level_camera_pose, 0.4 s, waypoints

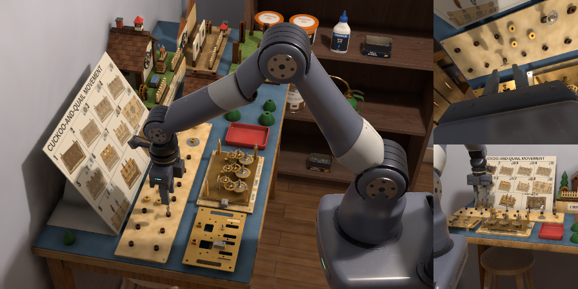R -117 1073 1050, 2 100 0, 21 -1 98, 31. Camera 1160, 0 65 76, 100 0 0
R471768513502600500521499598031

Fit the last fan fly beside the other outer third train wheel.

R470776512500600500521500598031
